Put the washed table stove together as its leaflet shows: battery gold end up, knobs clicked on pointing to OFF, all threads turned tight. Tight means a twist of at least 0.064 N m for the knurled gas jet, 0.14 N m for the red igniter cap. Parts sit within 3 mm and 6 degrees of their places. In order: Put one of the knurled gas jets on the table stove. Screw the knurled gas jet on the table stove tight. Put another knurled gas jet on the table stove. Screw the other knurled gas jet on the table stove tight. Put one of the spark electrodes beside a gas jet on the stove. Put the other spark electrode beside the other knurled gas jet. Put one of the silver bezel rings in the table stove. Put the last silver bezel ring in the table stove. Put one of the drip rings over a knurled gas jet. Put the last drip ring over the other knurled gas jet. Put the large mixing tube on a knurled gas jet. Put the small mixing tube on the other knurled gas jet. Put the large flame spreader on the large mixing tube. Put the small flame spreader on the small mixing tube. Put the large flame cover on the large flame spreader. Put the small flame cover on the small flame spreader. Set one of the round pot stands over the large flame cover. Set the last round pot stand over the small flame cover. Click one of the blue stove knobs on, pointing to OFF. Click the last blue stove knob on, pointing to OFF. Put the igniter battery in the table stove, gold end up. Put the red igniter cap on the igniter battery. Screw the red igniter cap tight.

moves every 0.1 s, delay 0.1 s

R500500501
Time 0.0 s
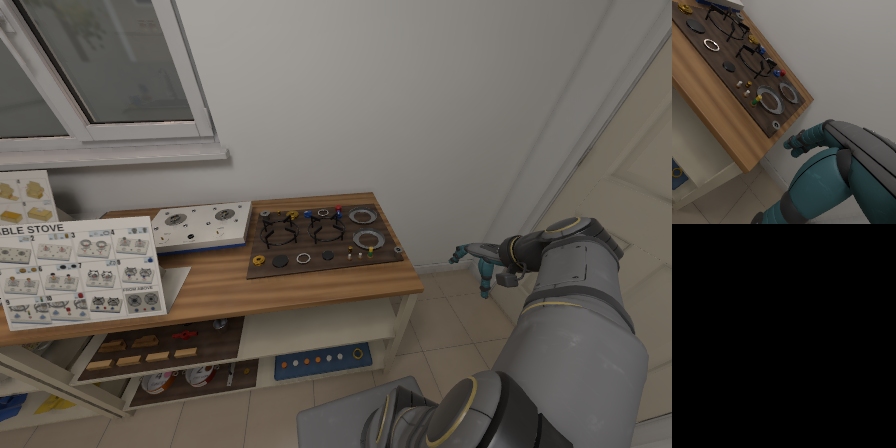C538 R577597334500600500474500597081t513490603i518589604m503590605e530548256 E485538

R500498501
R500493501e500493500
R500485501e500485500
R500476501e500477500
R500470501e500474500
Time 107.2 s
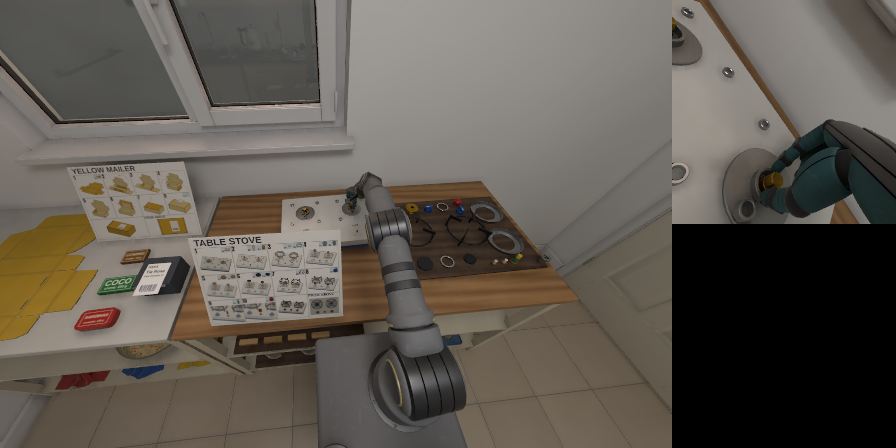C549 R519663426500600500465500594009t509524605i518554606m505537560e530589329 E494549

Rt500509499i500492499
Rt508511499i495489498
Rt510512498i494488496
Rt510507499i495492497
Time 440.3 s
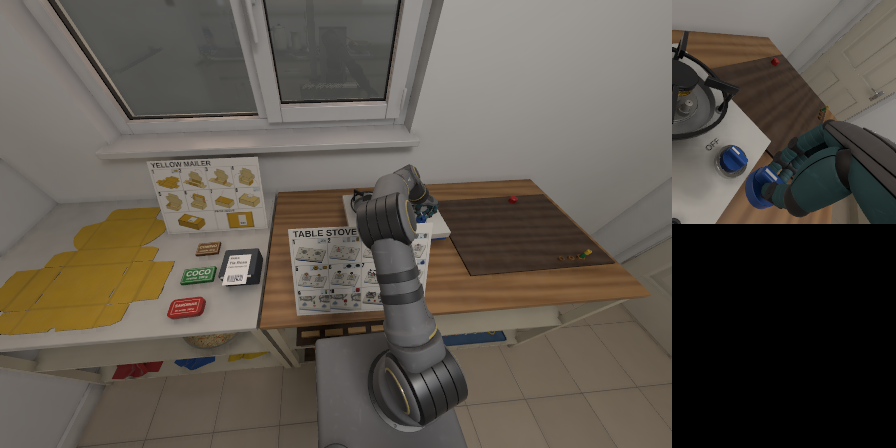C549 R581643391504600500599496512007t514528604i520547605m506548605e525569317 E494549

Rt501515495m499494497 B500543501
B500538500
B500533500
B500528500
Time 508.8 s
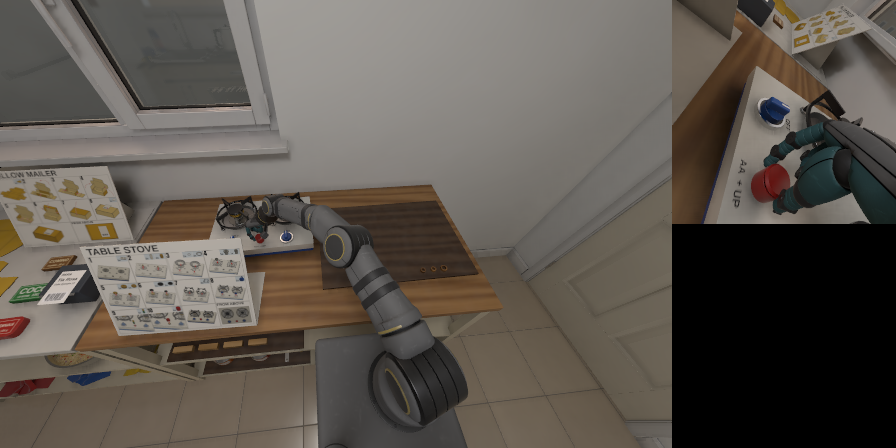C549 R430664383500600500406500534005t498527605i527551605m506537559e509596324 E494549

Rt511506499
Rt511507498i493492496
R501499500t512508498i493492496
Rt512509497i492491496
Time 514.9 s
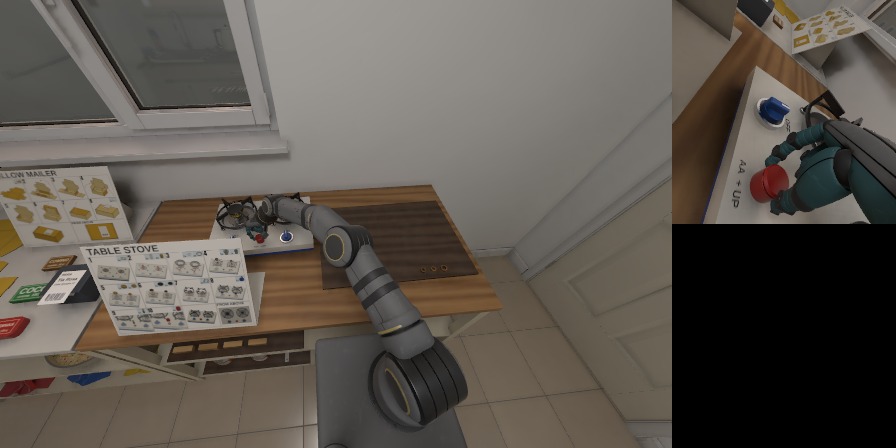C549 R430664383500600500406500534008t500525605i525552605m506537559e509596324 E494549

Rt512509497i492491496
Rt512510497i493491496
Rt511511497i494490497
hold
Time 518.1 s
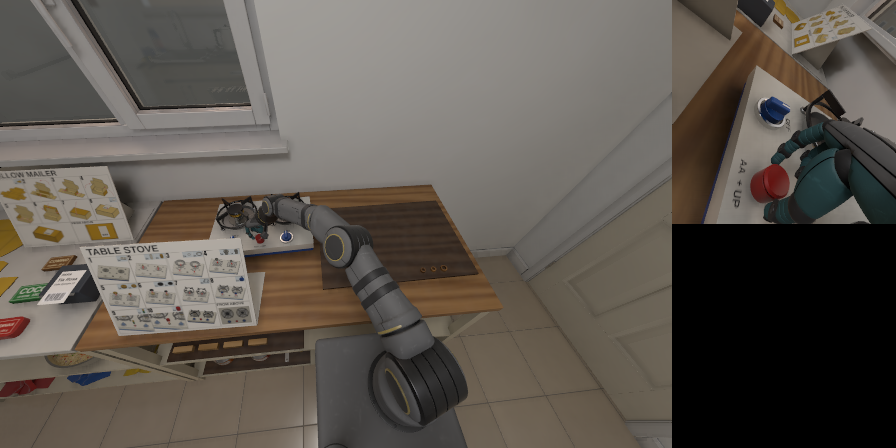C549 R430664383500600500406500534019t503517605i521560605m506537559e509596324 E494549

Rt506512500i495489498
Rt510513499i493487496
Rt511508500i494491498
Ri494492497
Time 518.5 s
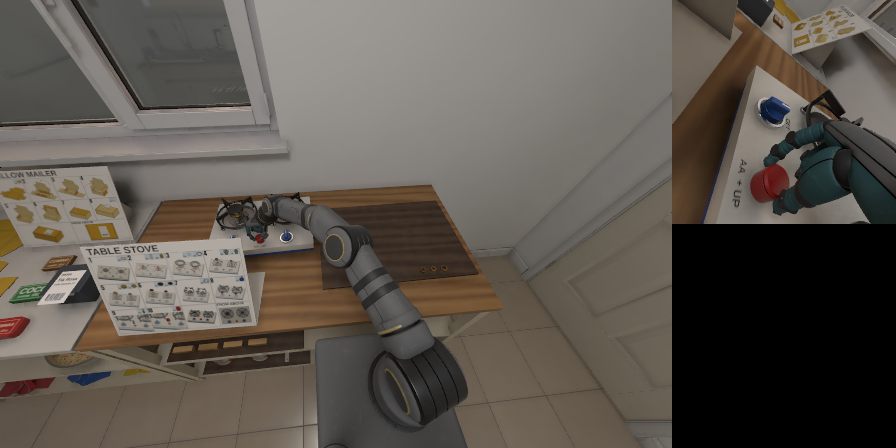C549 R430664383500600500406500534006t498526605i527551605m506537559e509596324 E494549

Rt511507499i493492497
Rt511507498i493492496
Rt512508498i493491496
Rt512509497i493491496
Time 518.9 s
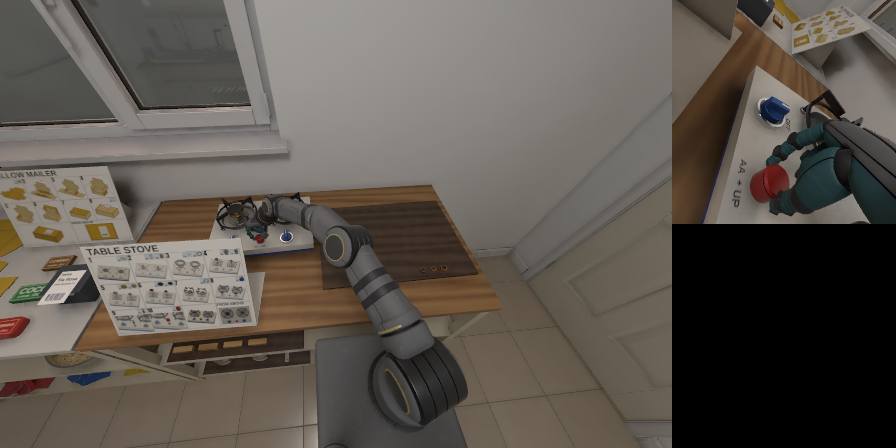C549 R430664383500600500406500534009t501524605i524553605m506537559e509596324 E494549

Rt512510497i493490496
Rt511512497i494490497
Rt510512497
Rt504499500i498502500
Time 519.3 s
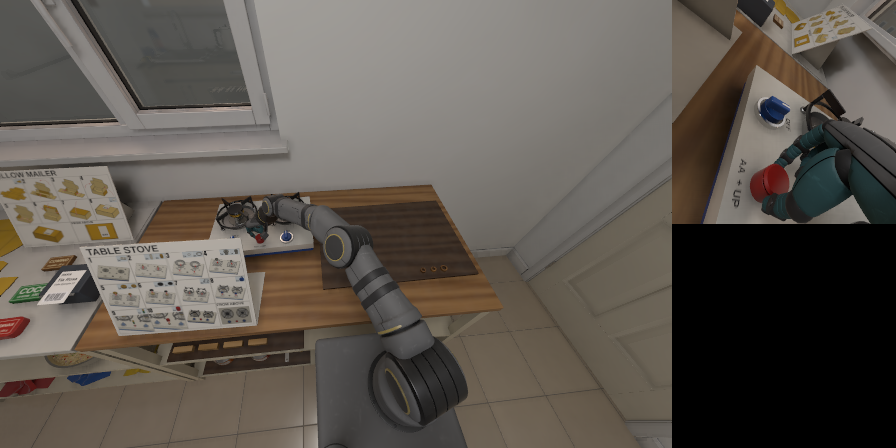C549 R430664383500600500406500534014t509520605i515556605m506537559e509596324 E494549

Rt502496500i499504500
Rt500496500i500505500
Rt496498500i504503500
Rt489501500i510499500
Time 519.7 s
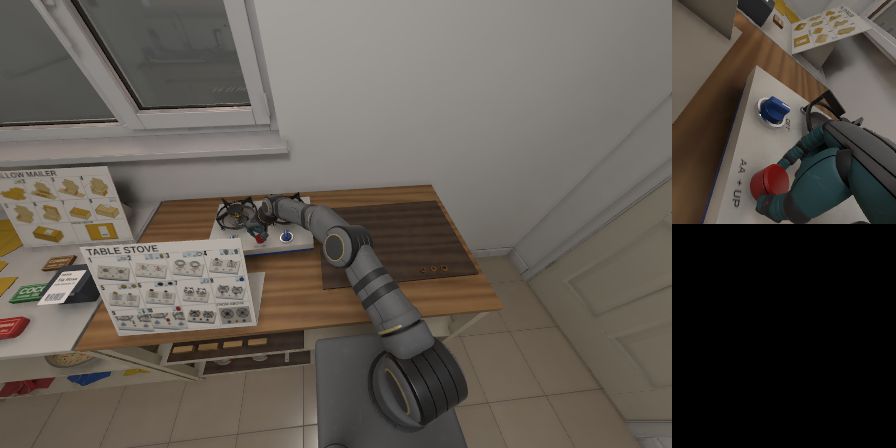C549 R430664383500600500406500534020t512517605i513560605m506537559e509596324 E494549

Rt485505500i515494500
Rt486508499i512493500
Rt494509499i506492499
Rt503511499i498490498
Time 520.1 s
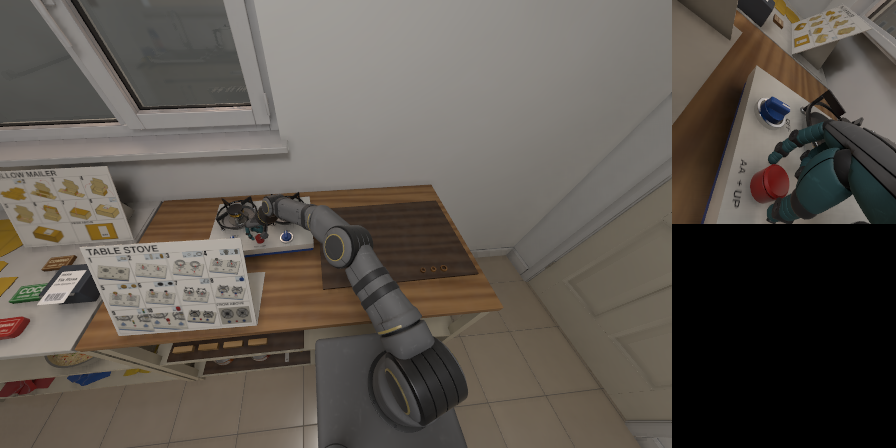C549 R430664383500600500406500534015t497519605i527557606m506537559e509596324 E494549

Rt509513500i493487497
Rt511508501
Rt511507500
Ri494492497
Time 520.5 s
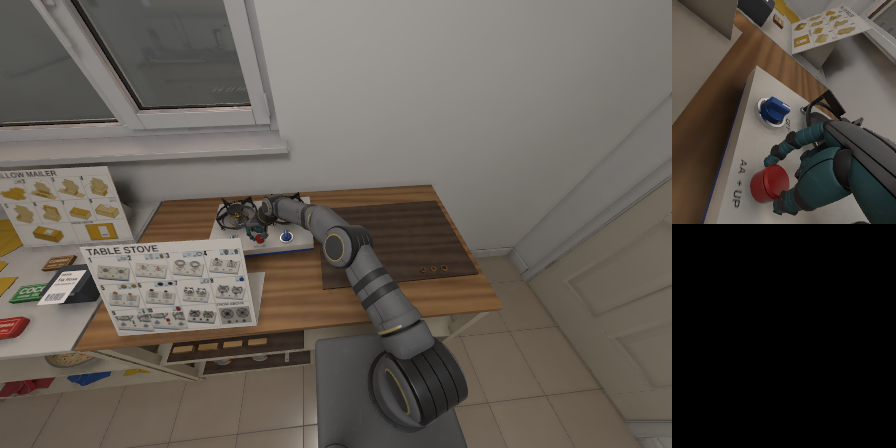C549 R430664383500600500406500534006t498526605i526551605m506537559e509596324 E494549

Rt511507499i493492497
Rt511508498i492492496
Rt512509497i493491496
Rt512510497i494490496
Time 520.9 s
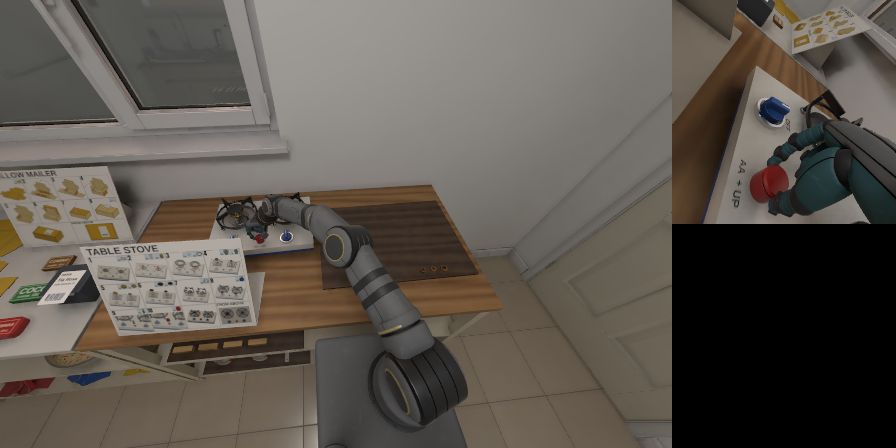C549 R430664383500600500406500534010t502523605i522554606m506537559e509596324 E494549

Rt511511497i495490497
Rt510512497i496489497
Rt504500500i496501500
Rt502497500i498503500
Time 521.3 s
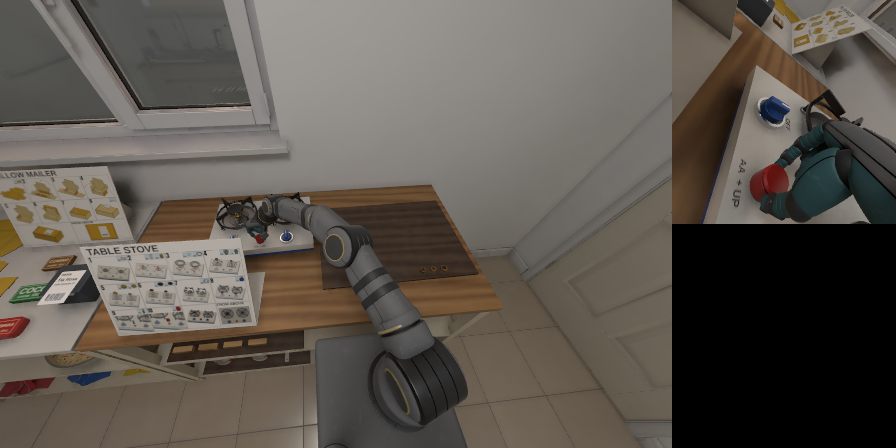C549 R430664383500600500406500534015t510520605i515556606m506537559e509596324 E494549

Rt501495500i499505500
Rt498497500i502503500
Rt492499500i508501500
Rt486504500i513496500
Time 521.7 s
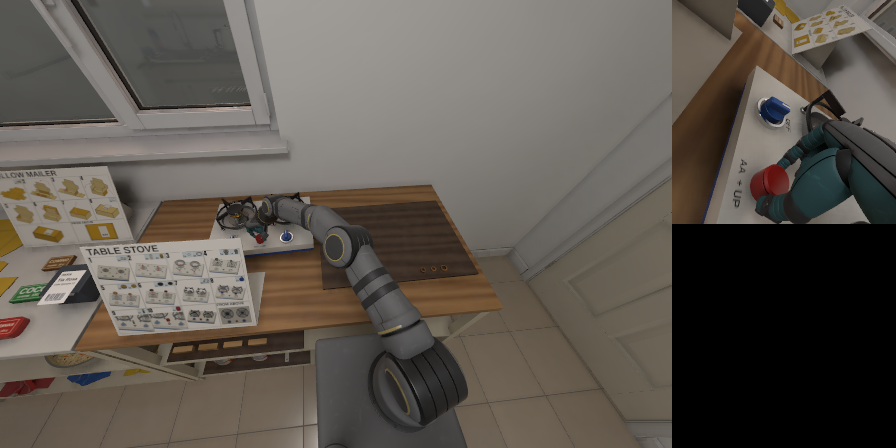C549 R430664383500600500406500534020t512516605i513560606m506537559e509596324 E494549

Rt485508499i514493499
Rt491509499i509492499
Rt500510500i501491499
Rt508512500i495488498
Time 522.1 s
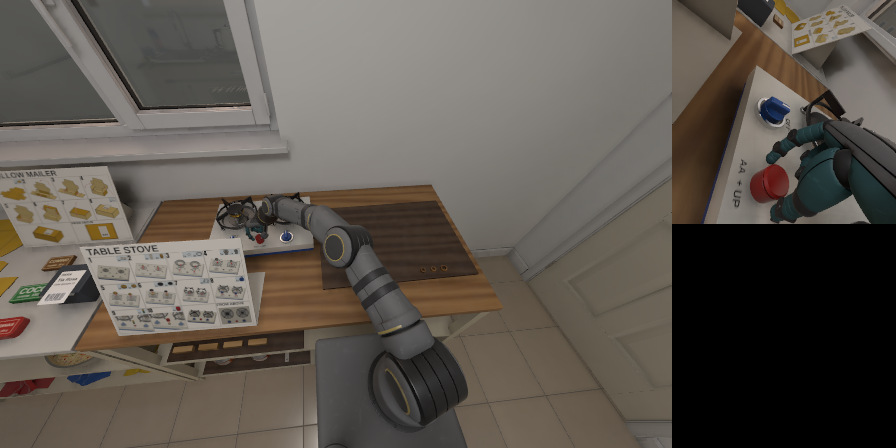C549 R430664383500600500406500534012t496521605i528555605m506537559e509596324 E494549

Rt510512499i493488497
Rt511507500i494491497
Ri493492497
Rt511506499
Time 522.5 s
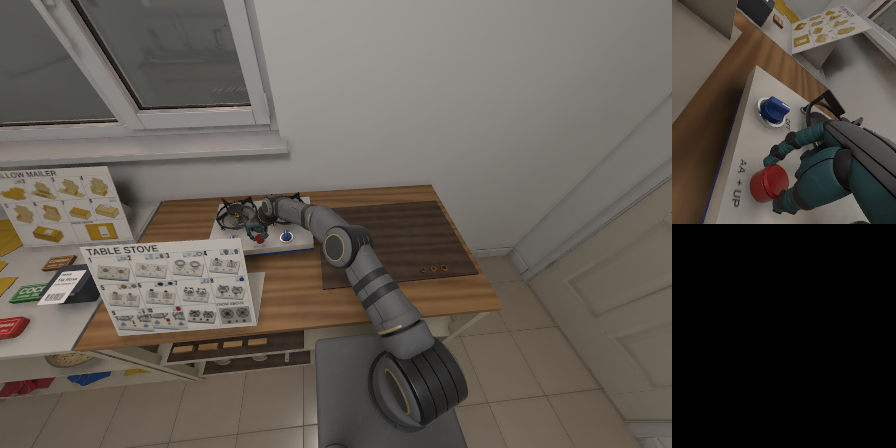C549 R430664383500600500406500534005t498527605i527550605m506537559e509596324 E494549

Rt511507498i493492496
R501500500t512508498i493492496
Rt512509497i493491496
Rt512511497i494490496
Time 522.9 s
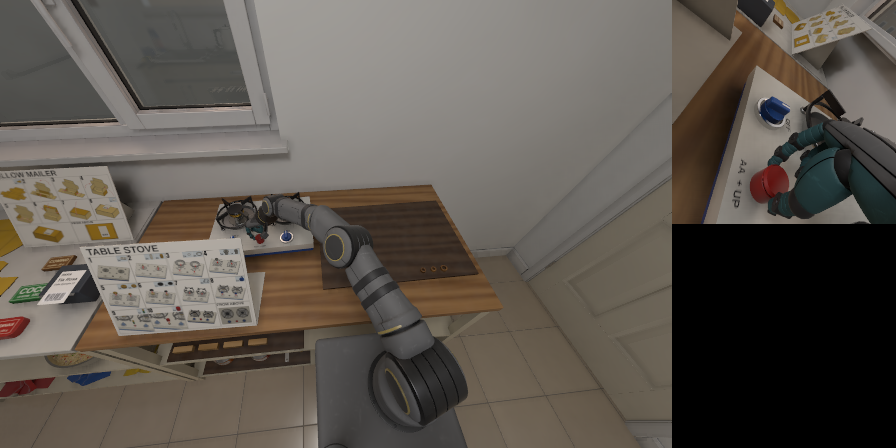C549 R430664383500600500406500534011t503522605i521554605m506537559e509596324 E494549

Ri495489497
Rt509513497i497489497
Rt503499500i497502500
Rt501496500i499505500
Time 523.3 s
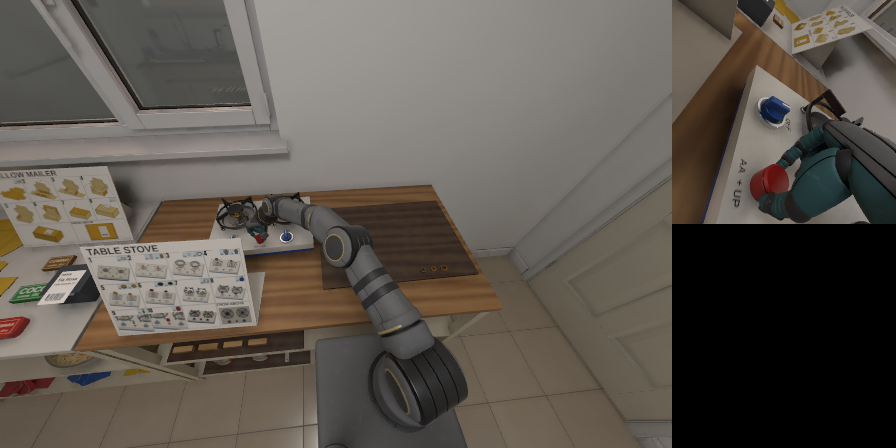C549 R430664383500600500406500534015t510520605i514556605m506537559e509597324 E494549

Rt499496500i500505500
Rt495498500i506503500
Rt488502500i511498500
Rt485506500i515494500
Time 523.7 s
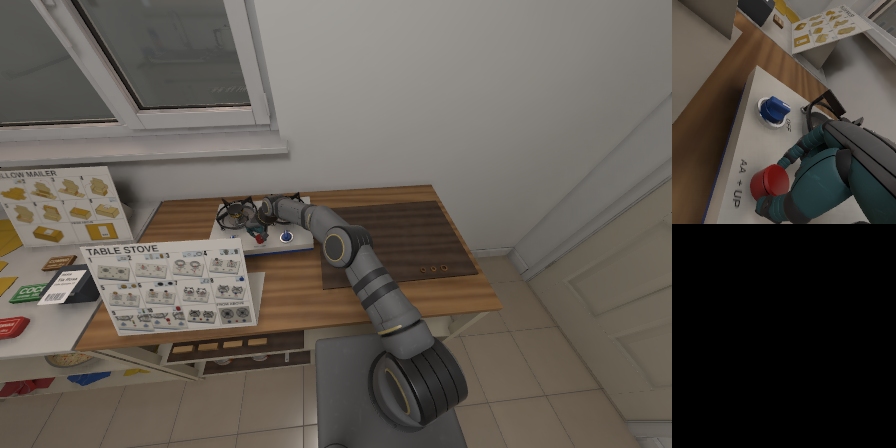C549 R430664383500600500406500534021t511516605i514561605m506537559e509596324 E494549

Rt488508499i511492500
Rt496509499i504491499
Rt505512500i497489498
Rt509513500i493487497
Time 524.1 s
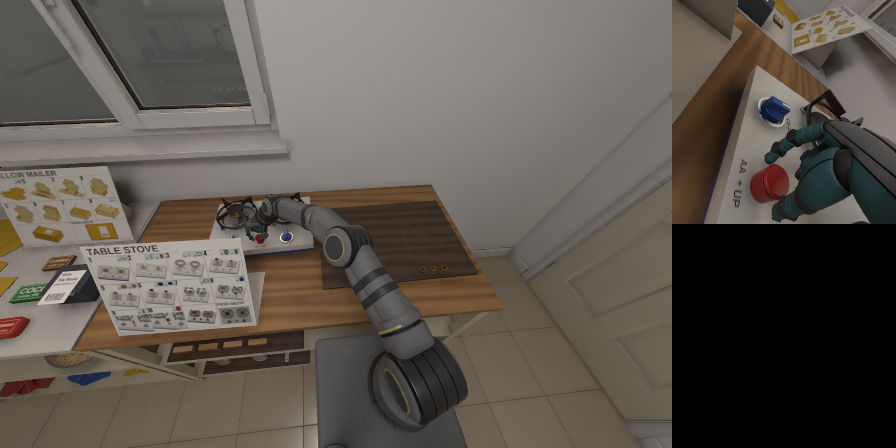C549 R430664383500600500406500534010t496523604i528554605m506537559e509596324 E494549

Rt511508500i494491497
Ri494492497
Rt511507499i494492497
Rt511507499i493492497
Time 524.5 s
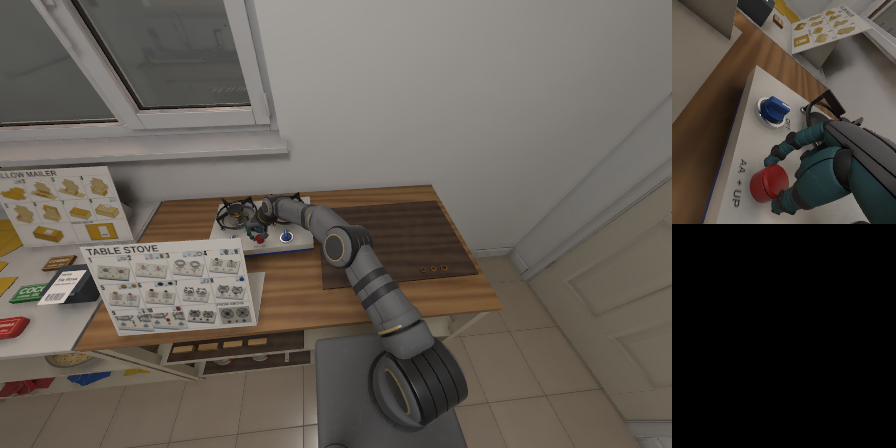C549 R430664383500600500406500534007t499525605i526551605m506537559e509596324 E494549

Rt512508498i493492496
Rt512509497i493491496
Rt512510497i494491496
Rt511511497i494490497
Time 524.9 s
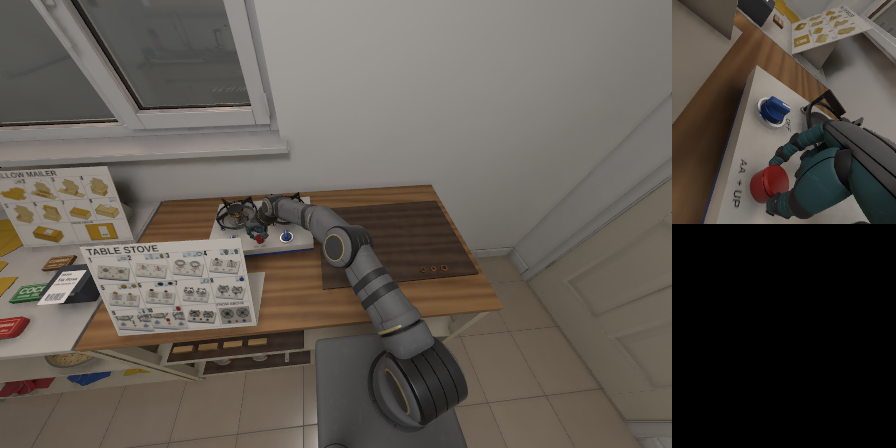C549 R430664383500600500406500534012t504521605i520555605m506537559e509597324 E494549

hold
Rt504500500i496501500
Rt502497500i498504500
Rt501496500i499505500
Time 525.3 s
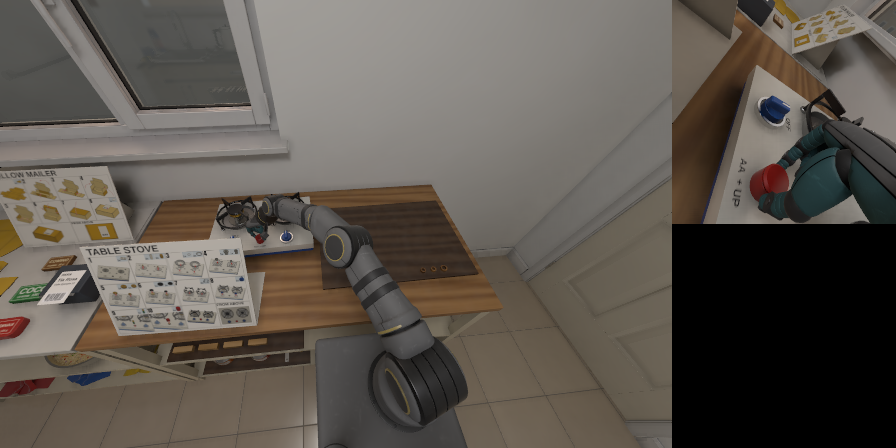C549 R430665383500600500406500534015t511519605i513557605m506537559e509597324 E494549

Rt497497500i503503500
Rt491500500i509500500
Rt485505500i514495500
Rt486508499i514493500
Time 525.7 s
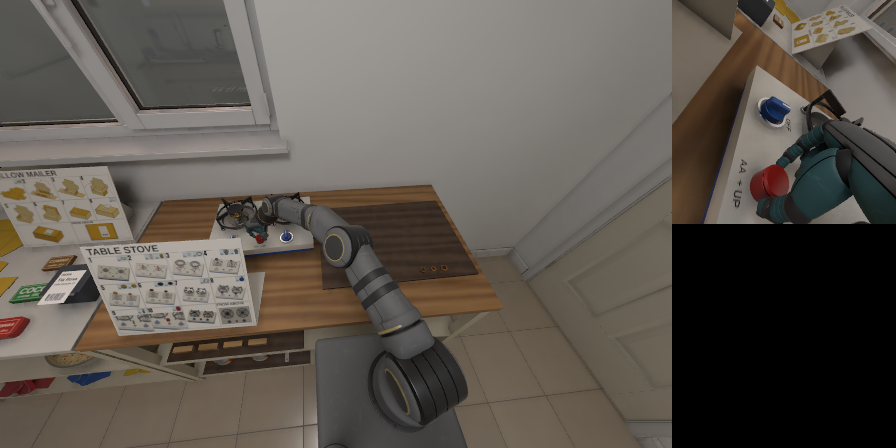C549 R430664383500600500406500534021t508516605i516561605m506537559e509596324 E494549

Rt493509499i508492499
Rt502511500i500490499
Rt508512500i493488497
Rt509512499i492488497
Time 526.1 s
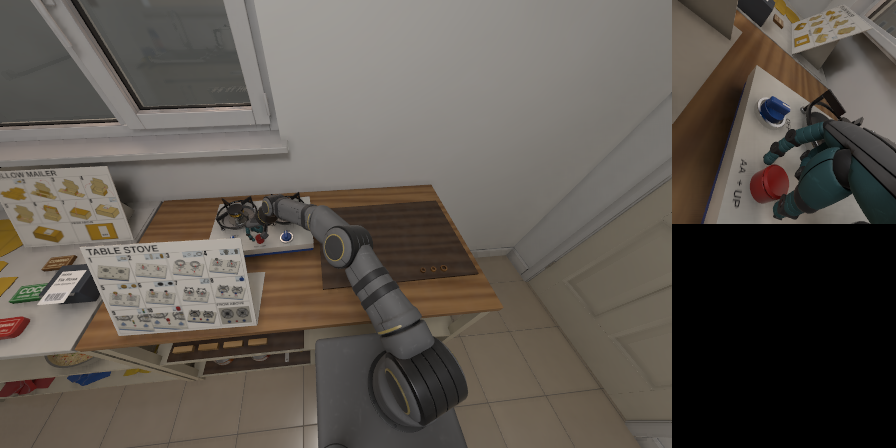C549 R430664383500600500406500534008t496525605i528552605m506537559e509596324 E494549

Rt511507500i494491497
Ri494491497
Rt511507499i493492496
Rt512508498i493492496
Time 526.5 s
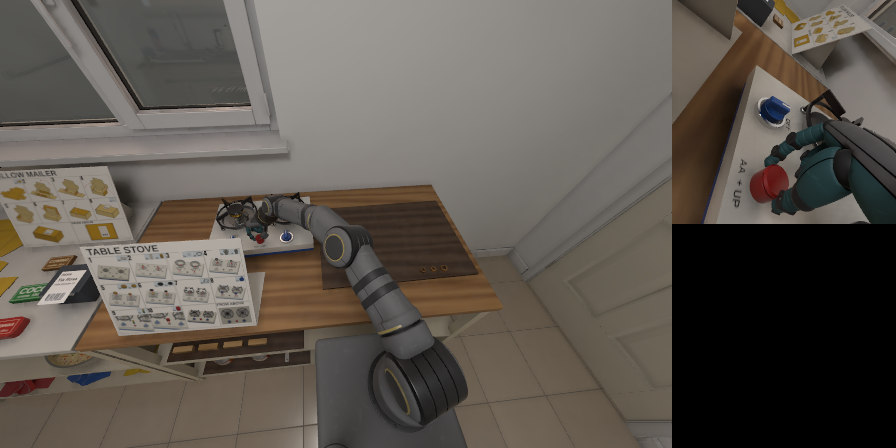C549 R430664383500600500406500534007t499525605i526551605m506537559e509596324 E494549

Rt512509497i493491496
Rt513509497i494491496
Ri494490496
Rt510512497i495489497
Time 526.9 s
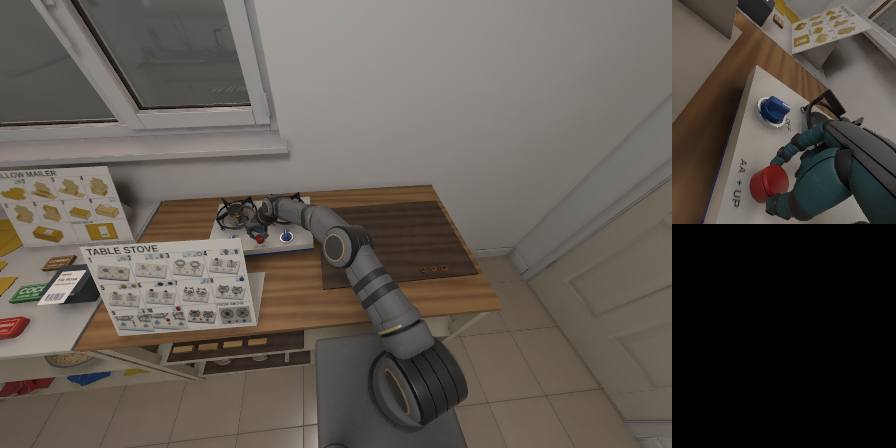C549 R430665383500600500406500534013t505521605i519555605m506537559e509597324 E494549

Rt508513497
Rt503498500i498503500
Rt502495500i500505500
Rt500496500i502505500
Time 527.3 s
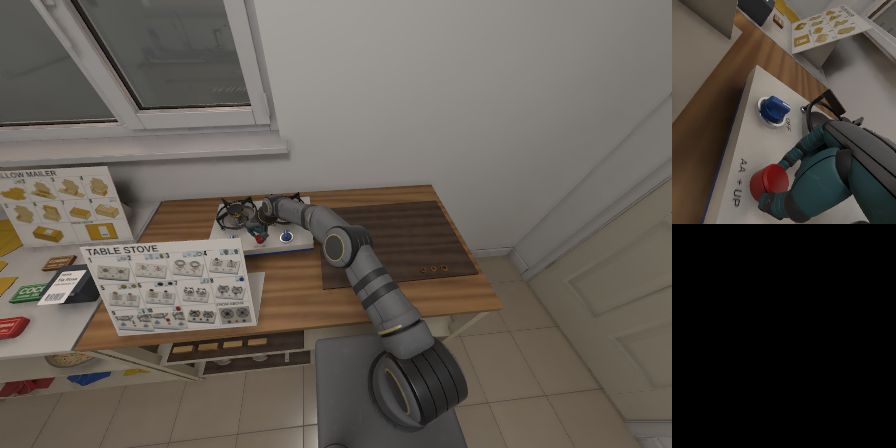C549 R430665383500600500406500534015t511519605i512557605m506537559e509597324 E494549

Rt494498500i507502500
Rt487503500i512497500
Rt484507500i514493500
Rt489509500i510492500
